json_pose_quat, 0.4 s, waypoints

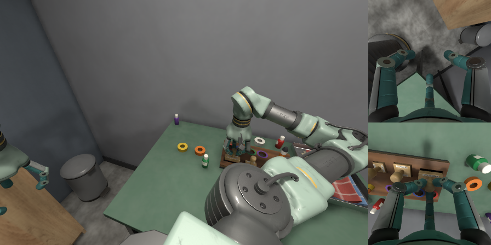R 95 -558 92, -3 -7 -100, 98 -22 -1, 16, tips 0 -15 146, 14 8 146, -15 9 146. L 532 -41 183, 16 13 -98, 98 6 17, 67, tips 0 41 146, 36 -21 147, -36 -21 146. Base. Head -60 34. Camera 67 -80 533, 41 -71 -57, -87 -50 0
{"right": {"position": [0.095, -0.558, 0.092], "rotation": [0.020, 0.780, 0.624, -0.035], "gripper": 0.016, "thumb": [0.000, -0.015, 0.146], "index": [0.014, 0.008, 0.146], "middle": [-0.015, 0.009, 0.146]}, "left": {"position": [0.532, -0.041, 0.183], "rotation": [0.012, 0.678, 0.728, 0.102], "gripper": 0.067, "thumb": [0.000, 0.041, 0.146], "index": [0.036, -0.021, 0.147], "middle": [-0.036, -0.021, 0.146]}, "base": [0.000, 0.000, 0.000], "head": [-1.052, 0.601]}

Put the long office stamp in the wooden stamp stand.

{"right": {"position": [0.097, -0.557, 0.088], "rotation": [0.019, 0.782, 0.621, -0.036], "gripper": 0.002, "thumb": [0.000, -0.009, 0.143], "index": [0.006, 0.004, 0.142], "middle": [-0.007, 0.004, 0.142]}, "left": {"position": [0.533, -0.041, 0.183], "thumb": [0.000, 0.042, 0.146]}, "base": [-0.001, 0.000, 0.000]}
